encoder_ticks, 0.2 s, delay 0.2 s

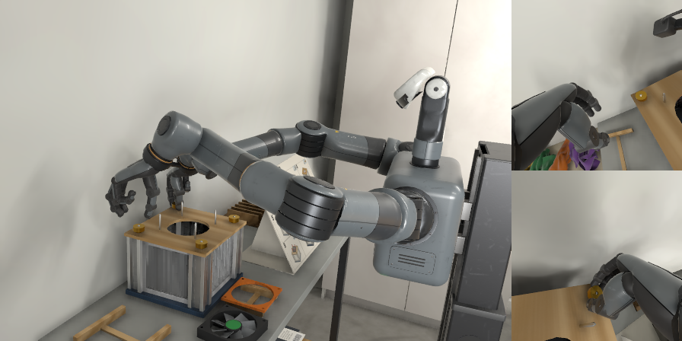R joints 101 15 -87 58 71 -94 108, 693 38 194, 0 1 -100, 69 -72 -1, 21, tips 16 26 123, 25 63 124, 6 64 125, -13 41 58. L joints 87 88 -74 106 79 -68 51, 640 322 282, 0 0 -100, -99 -13 0, 44, tips 17 -17 123, 26 -77 124, 6 -77 125, -13 -40 67. Torso joints 628. Base. Camera 61 1182 697, 32 -90 -29, -94 -35 6
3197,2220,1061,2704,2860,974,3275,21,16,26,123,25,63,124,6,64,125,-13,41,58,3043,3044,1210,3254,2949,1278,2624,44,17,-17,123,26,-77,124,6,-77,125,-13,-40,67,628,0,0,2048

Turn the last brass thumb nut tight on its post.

3200,2201,1059,2679,2864,962,3281,7,17,35,121,24,57,123,6,58,123,-13,42,56,3042,3047,1210,3255,2951,1279,2621,44,17,-17,123,26,-77,124,6,-77,125,-13,-40,66,628,0,0,2048
